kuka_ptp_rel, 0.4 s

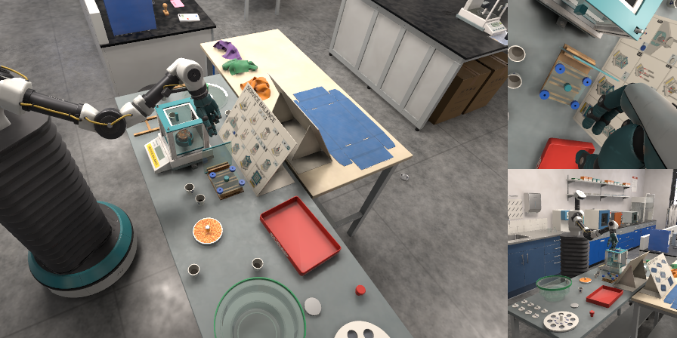R joints 43 49 68 19 -105 -74, 397 -684 308, -35 -71 -61, 58 35 -74, 26, tips 15 26 124, 23 67 125, 6 67 125, -10 40 66, -22 39 60. Torso joints 443. Base. Camera -268 -1224 1123, 57 30 -76, 53 -84 6

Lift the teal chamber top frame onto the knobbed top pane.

PTP_REL {A1 0.08, A2 -0.03, A3 -0.17, A4 -0.06, A5 0.08, A6 -0.08}
SET_base({forward 88.7, left 93.5, turn_left -6.27})
